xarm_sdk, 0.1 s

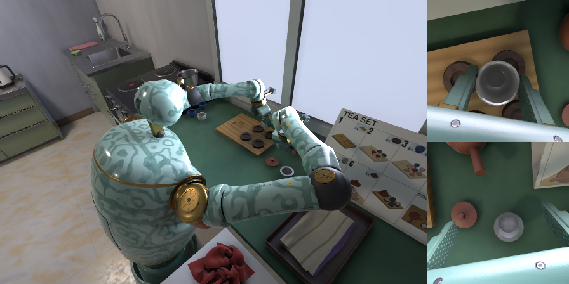R 584 -201 906, 35 6 -94, 17 -99 0, 107. L 705 34 879, 31 -14 -94, -39 -92 1, 51. Base. Camera 13 -567 1519, 40 66 -64, 80 -59 -12
right.set_servo_cartesian([584.3, -200.9, 906.4, -179.9, -20.7, 9.7])
right.set_gripper_position(826)
left.set_servo_cartesian([705.3, 34.1, 878.7, 179.3, -19.7, -22.7])
left.set_gripper_position(392)
base.move(0.0, 0.0, 0.0)

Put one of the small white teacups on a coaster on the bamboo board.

right.set_servo_cartesian([583.6, -207.1, 906.4, -179.9, -20.7, 9.7])
right.set_gripper_position(849)
left.set_servo_cartesian([708.3, 13.3, 874.0, 179.3, -20.1, -23.4])
left.set_gripper_position(347)
